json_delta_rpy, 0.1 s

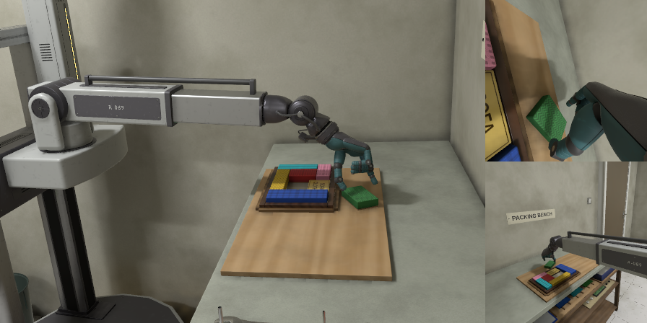R 881 17 63, 24 -40 -89, 85 52 0, 43, tips 15 5 122, 15 90 122, 6 36 87, -9 32 78, -18 32 70. Base. Camera 1023 -1272 575, -31 89 -32, 95 30 -8

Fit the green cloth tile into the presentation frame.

{"arm": {"position": {"x": -0.3, "y": -0.1, "z": -3.5}, "grip": 0.47}}
